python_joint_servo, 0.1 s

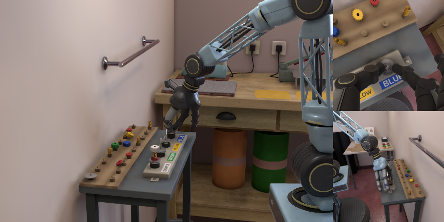R joints -1 1 -41 126 1 28 89, 499 -357 57, 34 -27 -90, -63 -78 0, 13, tips 0 -20 176, 30 100 173, 0 17 179, -30 101 174. Torso joints 274. Camera 495 1294 607, 2 -96 -28, -100 -2 0
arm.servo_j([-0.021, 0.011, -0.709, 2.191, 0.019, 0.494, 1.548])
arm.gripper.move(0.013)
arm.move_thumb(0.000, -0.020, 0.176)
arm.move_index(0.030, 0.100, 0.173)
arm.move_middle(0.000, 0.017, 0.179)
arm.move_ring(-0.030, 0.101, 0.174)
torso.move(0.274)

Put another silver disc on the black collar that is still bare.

arm.servo_j([-0.020, 0.016, -0.709, 2.193, 0.026, 0.489, 1.541])
arm.gripper.move(0.000)
arm.move_thumb(0.000, -0.014, 0.174)
arm.move_middle(0.000, 0.007, 0.176)
arm.move_ring(-0.030, 0.100, 0.174)
